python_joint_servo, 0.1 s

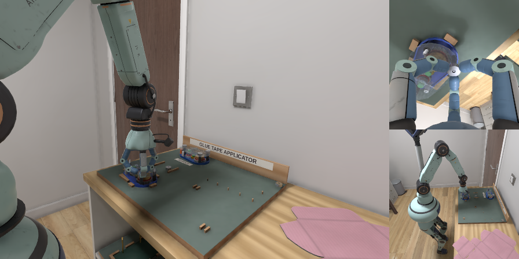R joints -18 25 127 -5 23 -163, 352 119 60, -1 0 -100, -100 -10 1, 19, tips 0 -17 133, 15 9 133, -15 9 133. Torso joints 303. Base. Camera 15 -418 357, 72 66 -23, 68 -73 4
arm.servo_j([-0.314, 0.430, 2.220, -0.083, 0.406, -2.850])
arm.gripper.move(0.019)
arm.move_thumb(0.000, -0.017, 0.133)
arm.move_index(0.015, 0.009, 0.133)
arm.move_middle(-0.015, 0.009, 0.133)
torso.move(0.303)
base.move(0.000, 0.000, 0.000)

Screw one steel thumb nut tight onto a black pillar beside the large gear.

arm.servo_j([-0.313, 0.433, 2.220, -0.076, 0.404, -2.631])
arm.gripper.move(0.017)
arm.move_thumb(0.000, -0.018, 0.133)
arm.move_index(0.013, 0.008, 0.133)
arm.move_middle(-0.016, 0.009, 0.133)
